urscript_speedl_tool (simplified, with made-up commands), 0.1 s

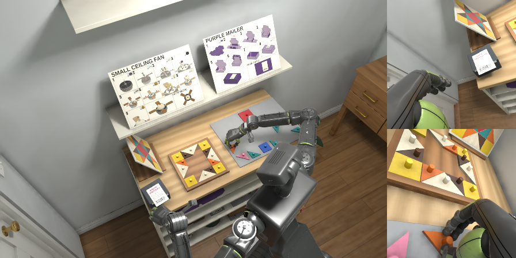R 153 1547 1072, 0 100 0, -100 0 -1, 12, tips 15 33 125, 24 59 126, 6 59 126, -10 40 66, -21 39 60. L -179 1276 507, 1 100 0, 72 -1 -70, 96, tips 15 12 123, 21 -106 124, 4 -106 125, -13 -107 122, -28 -104 102. Base. Camera 2400, -4 79 62, 100 5 0

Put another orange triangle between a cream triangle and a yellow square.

right: speedl(in_tool([0.004, 0.002, 0.003, 0.00, 0.00, 0.00]), a=5)
right: rq_move(255)
right: set_thumb([0.000, 0.014, -0.001])
right: set_index([0.000, -0.016, 0.001])
right: set_middle([0.000, -0.016, 0.001])
right: set_ring([0.000, 0.000, 0.000])
right: set_little([0.000, 0.000, 0.000])
left: speedl(in_tool([0.000, 0.000, 0.000, 0.00, 0.00, 0.00]), a=5)
left: rq_move(0)
left: set_thumb([0.000, 0.000, 0.000])
left: set_index([0.000, 0.000, 0.000])
left: set_middle([0.000, 0.000, 0.000])
left: set_ring([0.000, 0.000, 0.000])
left: set_little([0.000, 0.000, 0.000])
set_base([0.000, 0.000, 0.00])
